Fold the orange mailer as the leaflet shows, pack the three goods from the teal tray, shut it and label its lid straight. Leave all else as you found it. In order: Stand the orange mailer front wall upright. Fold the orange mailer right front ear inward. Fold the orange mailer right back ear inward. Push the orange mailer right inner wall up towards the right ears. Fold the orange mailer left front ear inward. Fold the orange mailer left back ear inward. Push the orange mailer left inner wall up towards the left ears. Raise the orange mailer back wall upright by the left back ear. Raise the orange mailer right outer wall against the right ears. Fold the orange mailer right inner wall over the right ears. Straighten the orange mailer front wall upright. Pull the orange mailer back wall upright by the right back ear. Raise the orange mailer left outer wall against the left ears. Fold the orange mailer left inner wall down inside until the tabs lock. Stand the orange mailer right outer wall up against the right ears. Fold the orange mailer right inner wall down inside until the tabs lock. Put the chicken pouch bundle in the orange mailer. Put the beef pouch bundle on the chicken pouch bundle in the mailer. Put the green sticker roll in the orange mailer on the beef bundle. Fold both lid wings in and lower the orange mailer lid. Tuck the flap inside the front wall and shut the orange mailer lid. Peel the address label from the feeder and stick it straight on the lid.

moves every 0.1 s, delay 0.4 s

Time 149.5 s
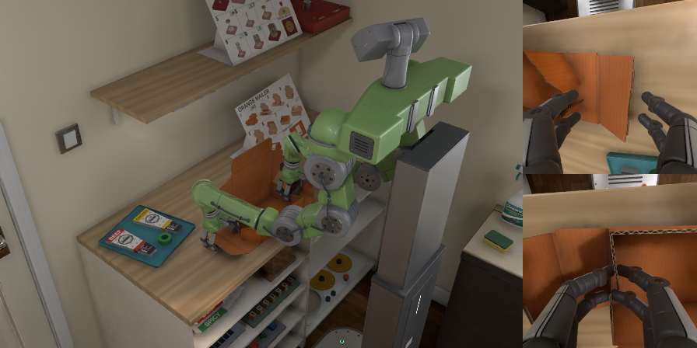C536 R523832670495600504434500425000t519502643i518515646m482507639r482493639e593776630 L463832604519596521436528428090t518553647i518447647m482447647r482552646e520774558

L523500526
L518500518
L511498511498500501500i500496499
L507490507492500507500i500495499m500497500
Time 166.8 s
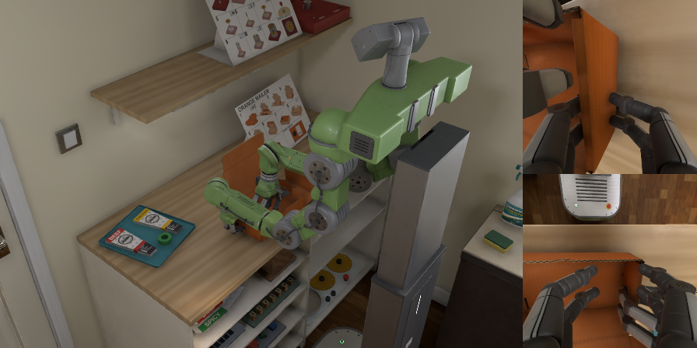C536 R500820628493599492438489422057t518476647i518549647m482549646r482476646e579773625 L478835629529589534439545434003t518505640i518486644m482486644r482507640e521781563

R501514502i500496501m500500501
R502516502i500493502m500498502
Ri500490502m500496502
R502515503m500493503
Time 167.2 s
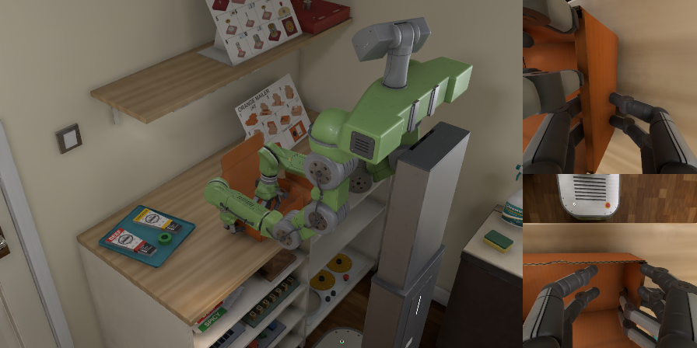C536 R500822627492599491438488422060t518476647i518551646m482550646r482476646e580774625 L478835629529589534439545434003t518505640i518486644m482486644r482507640e521781563

Ri500487502m500491503
R503514503
hold
R504515505
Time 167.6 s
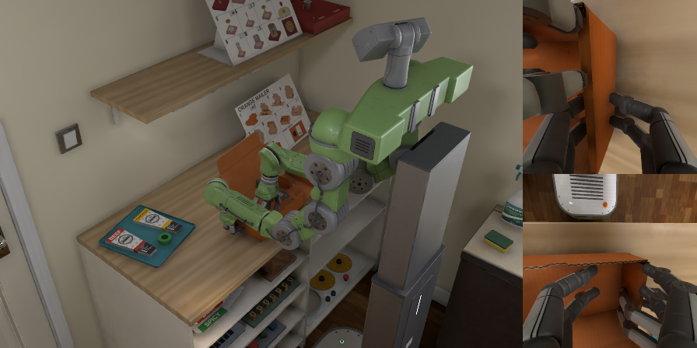C536 R500822627490599489439485423062t518476647i518554646m482553646r482476646e580775625 L477835629529589534439545435003t518505640i518486643m482486643r482506640e521781563

R506515506
R507515507
R506516507 L504512502
R505517506
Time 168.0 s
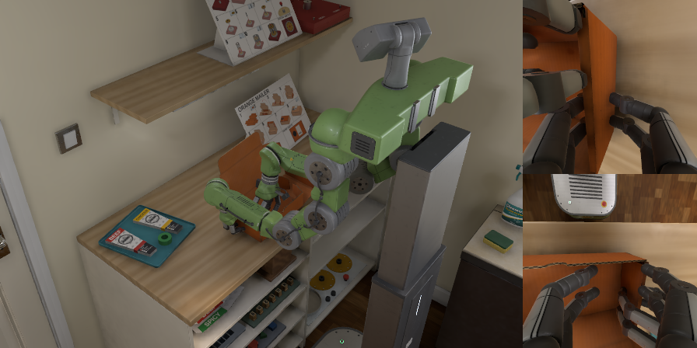C536 R500822627489599488439484423061t518476647i518553647m482552647r482476646e581775626 L478835629529589534439545435003t518505640i518486643m482486643r482506640e521781563

R504518505
Ri500493500m500496499
Ri500492500m500497499
Ri500490500m500496499
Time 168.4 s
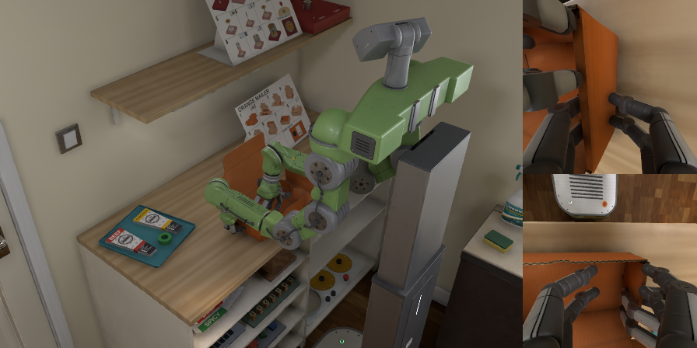C536 R501822629488599488439483423062t518476647i518554647m482552647r482476646e582775626 L478835629529589534439545434003t518504640i518485644m482485644r482506640e521781563

R502516502i500484501m500491500
Ri500485501m500486501
R503517503 L503513501
R503519503 L503514501
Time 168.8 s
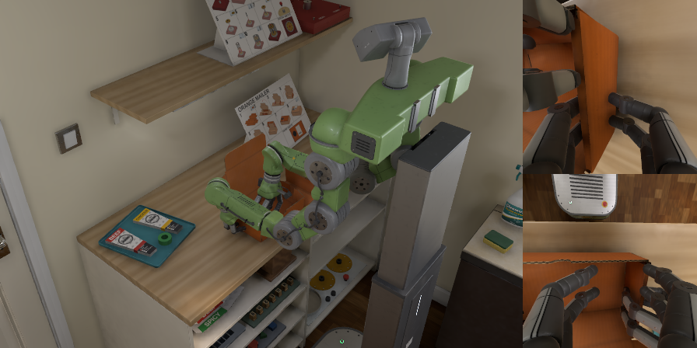C536 R501823629489599487439483423064t518476647i518556645m482554645r482476646e582776626 L478835629529589534439545434003t518504640i518485644m482485644r482506640e521781563

R504520504i500495503m500497503 L503515501
R504521504i500494504m500494504 L503516501
Ri500494504m500494504 Lt500491497i500530484m500530484r500480491
Ri500492503m500493503
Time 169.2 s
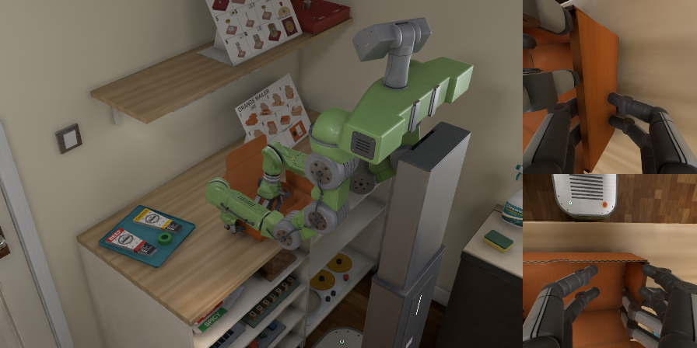C536 R501823629489599487439483423061t518476647i518553645m482552645r482476646e582776626 L478836629529589534439545434003t518503639i518485644m482485644r482506639e521782563

Ri500489502m500489502
Rm500486502
hold
R502516502
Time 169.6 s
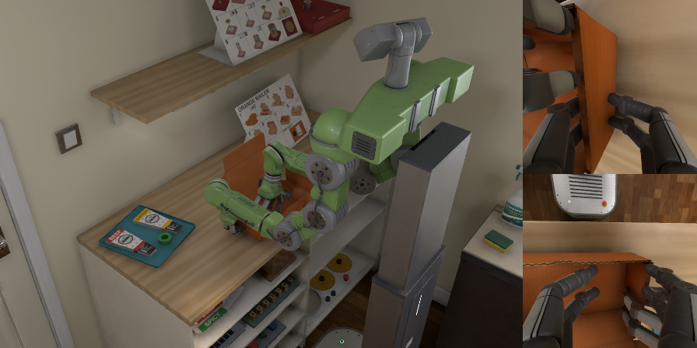C536 R502823629488598487439482423067t518476647i518559646m482557646r482476646e583776626 L478836629529589534439545435003t518503639i518485644m482485644r482505639e521782563

R502511501
R500507500 L504514502
R499502499 L504512501
R499496500i500493501m500491501 L503510501
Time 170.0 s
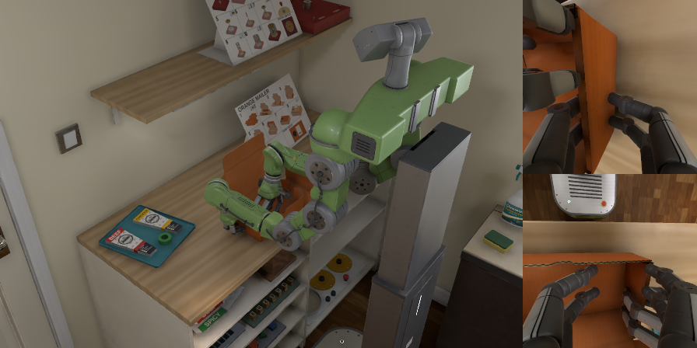C536 R501823629488598487439482423066t518476647i518558646m482556646r482476646e583776626 L478836629529589535439545435003t518503639i518485644m482485644r482505639e521782563

R502489504i500495501m500492501 L503509501
R512482518i500495501m500492501
R522479534
R526480544501501499500
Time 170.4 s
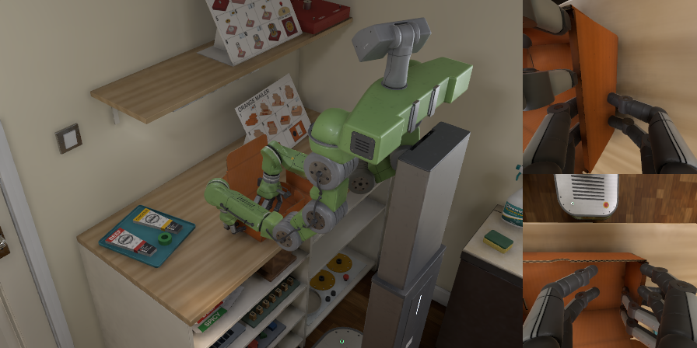C536 R501822629491599490438487423057t518476647i518549648m482548648r482476646e581775626 L478836629529589534439545435003t518503639i518484645m482484645r482505639e521783563

R524481547501501498500m500499500
R521482548501502498500 L503509500
R519483549502502498500
R518485551502502498500
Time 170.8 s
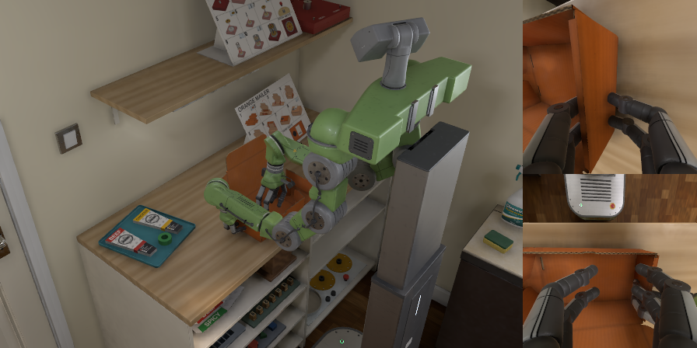C536 R508813640493599491438489423053t518476647i518544648m482540649r482476646e585772628 L478836629529589534439545435003t518503640i518484645m482484645r482505639e521783563

R516487548502502498500
R510491531
R504497512
hold
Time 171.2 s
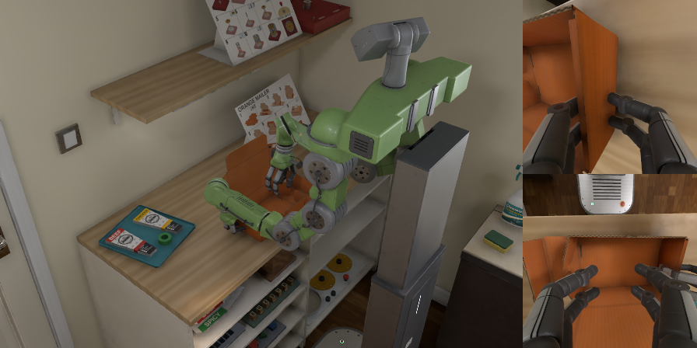C536 R516806660495600493436491424052t518476647i518544649m482540649r482476646e586766633 L478836629529589534439545435003t518503640i518484645m482484645r482505639e521783563

hold
hold
hold
R500500500
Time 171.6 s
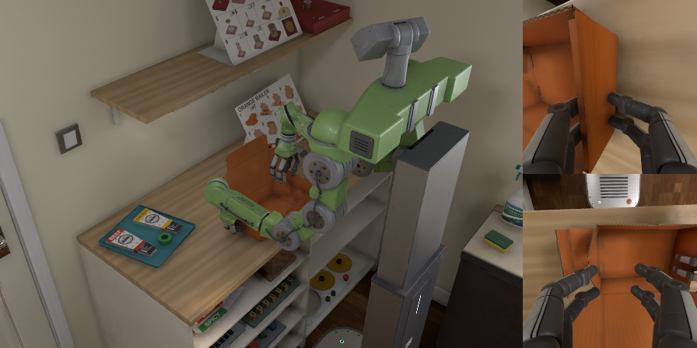C536 R519804669495600494435493425052t518476647i518544649m482540649r482476646e585764635 L478836629529589534439545434003t518503640i518484645m482484645r482505639e521783563

R500500499
hold
hold
hold
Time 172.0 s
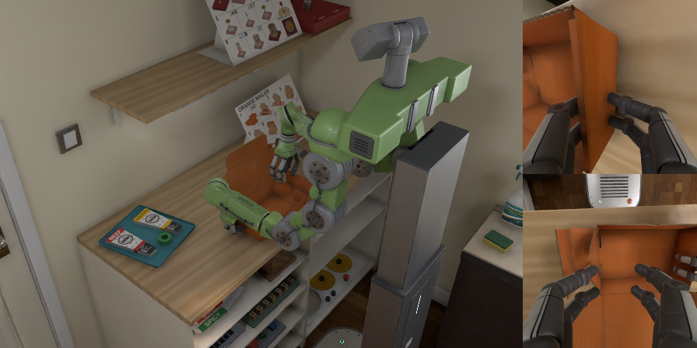C536 R519804668496600494435493425052t518476647i518544649m482540649r482476646e585764635 L478836629529589534439545435003t518503640i518484645m482484645r482505639e521783563

R510505511499501501500t500488499i500492498m500496498r500488500 L504509501497499501500
R520509522497501503500t500486499i500494498m500498498r500486500 L504509501493498504500
R525512528496500503500 L505509501490499508500
R525512528496500503500r500494500 L506509502487500510500
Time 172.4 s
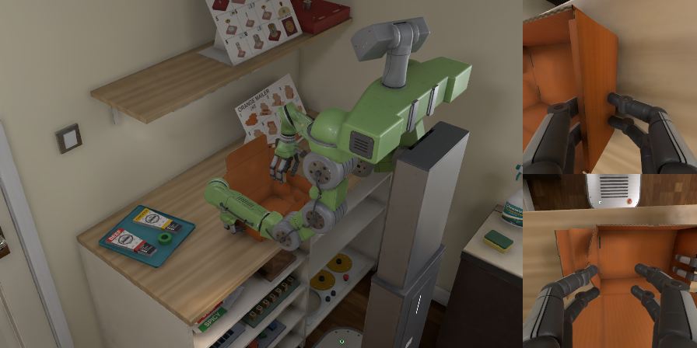C536 R519804668496600494435493425052t518476647i518544649m482540649r482476646e585764635 L478836629529589534439545435003t518503640i518484645m482484645r482505639e521783563

R525512528497500503500 L506509502486500511500
R525511527497500503500 L506510501486499511500
R524511526497500503500 L506510501487499511500t500489494r500479488
R522510525497501503500 L506511501488500509500
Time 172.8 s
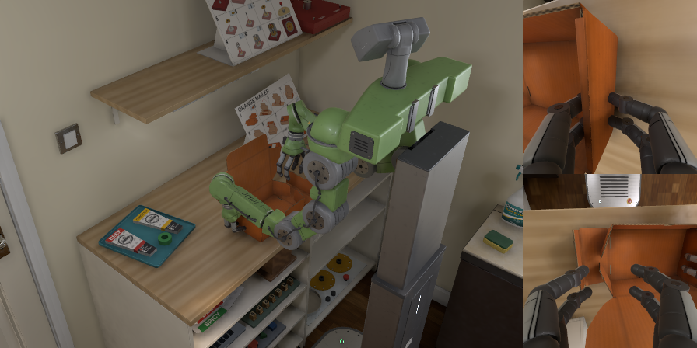C536 R527808678491599489435486426060t518462646i518538647m482538647r482463646e589767637 L478835629519595523436530429003t518504640i518485644m482485644r482505640e523782564

R514507516 L505511500491500507500
R505502507 L504511499494499504500
hold
L503511498498500500500
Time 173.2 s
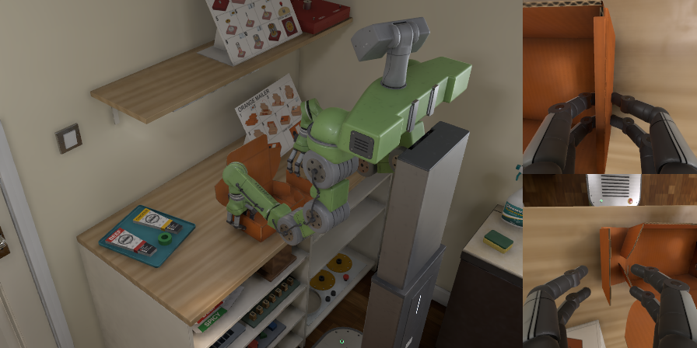C536 R537812689487598484435479427060t518462646i518538647m482538647r482462646e592768640 L479835630504600506433507426003t518507641i518488643m482488643r482507641e525781568

hold
hold
R499520500499500500500
R498539501499501501500
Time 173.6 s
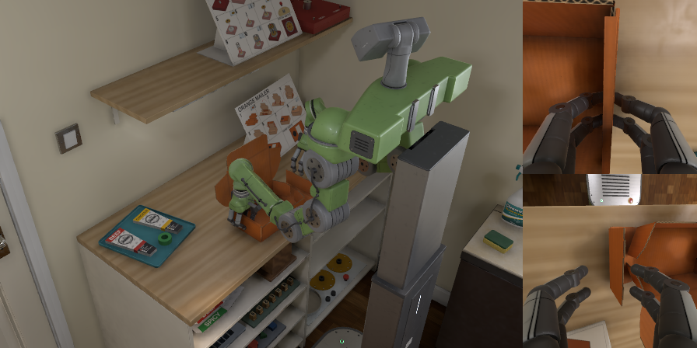C536 R539813691486598484435479427060t518462646i518538647m482538647r482462646e593768641 L479835630499600501434500425003t518508642i518489642m482488642r482507641e526781569

R499548501499501501500
R499543502499501502500
R499534500
R498523498499500501500
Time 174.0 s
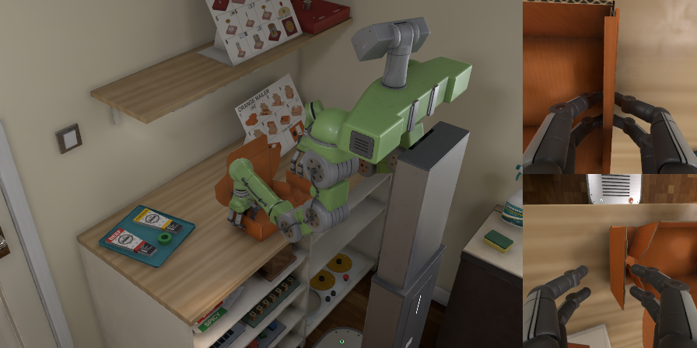C536 R538821690486598483435478428060t518462646i518538647m482538647r482462646e593772641 L479835630499600501434500425003t518508642i518489642m482488642r482507641e526781569

R494513494
R490506489
R487502486
R486500485
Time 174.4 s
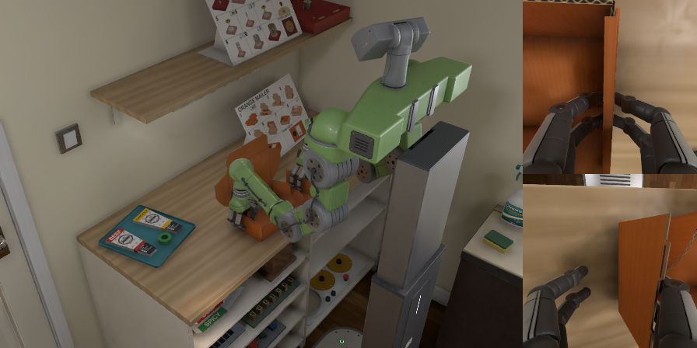C536 R538834691484597482434476428060t518462646i518538647m482538647r482462646e593776641 L479835630499600501434500425003t518508642i518489642m482488642r482507641e526781569

R486500485
R488501487
R493501492
R497500497
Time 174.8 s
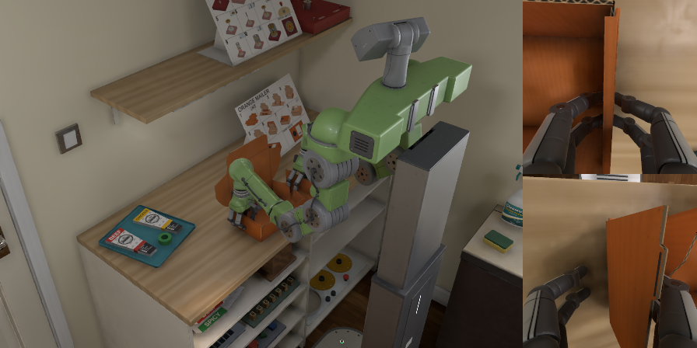C536 R534836686484597482435476428060t518462646i518538647m482538647r482462646e593777639 L479835630499600501434500425003t518508642i518489642m482488642r482507641e526781569

hold
hold
hold
R497496498498500502500t500497500i500503500m500504500r500497500
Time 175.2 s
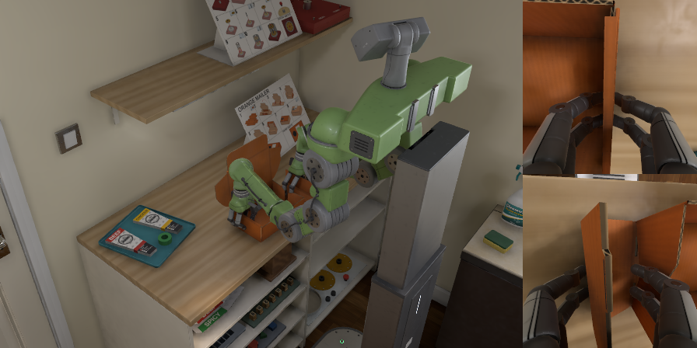C536 R530836682484597482435476428060t518462646i518538647m482538647r482462646e593778638 L479835630499600501434500425003t518508642i518489642m482488642r482507641e526781569

R495492496495500505500t500492500i500509500m500511500r500491500
R494486494492500508500t500487501i500516500m500518500r500486501
R493482493490500510500i500517499m500518499r500489500
R492480493489500510500t500494500m500514498
R492479492490500509500i500508499m500509498
R490480490494500506500i500502500m500504499e500493501 Le502503498
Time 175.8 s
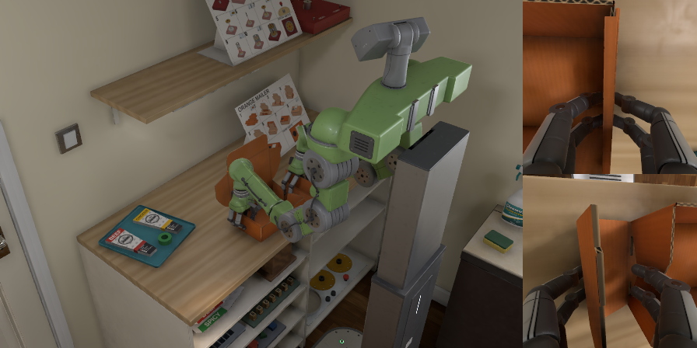C536 R529835681481596479435471429066t518458646i518540647m482541647r482459646e593778638 L479835630499600501434500425003t518508642i518489642m482488642r482507641e526781569

R488481487497500503500i500497501m500496501e499494498
R486483485i500495501m500493501
R485486484499500500500t500502500i500497500m500496501r500503500
R485492485t500506500i500493500m500492501r500509500
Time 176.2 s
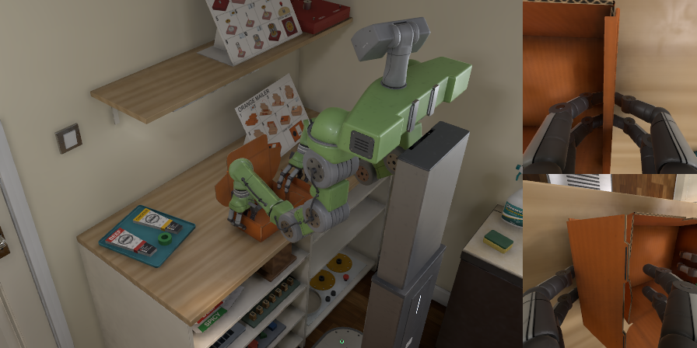C536 R526826677469588465440453435093t518448647i518556646m482558646r482448646e593777639 L479835630499600501434500425003t518508642i518489642m482488642r482507641e526781569

R487496487t500510500i500488500m500488501r500514500
R492499492t500510500i500487501m500487501r500515500
R497500497i500492500m500492500r500510500 Li500525487m500525487
Ri500498500m500498500r500506500
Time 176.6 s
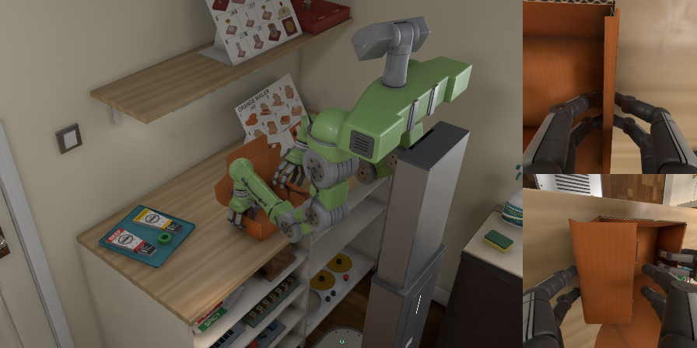C536 R519819670467587463442450436089t518448646i518553647m482554646r482448646e592775638 L479835630499600501434500425003t518508642i518489642m482488642r482507641e526781569

Rt500502500i500503500m500502500r500503500
Rt500503500i500501500m500501500r500505500
R501502502t500504500i500499500m500499500r500507500
R503503505500499500500t500509499i500494499m500494499r500512499
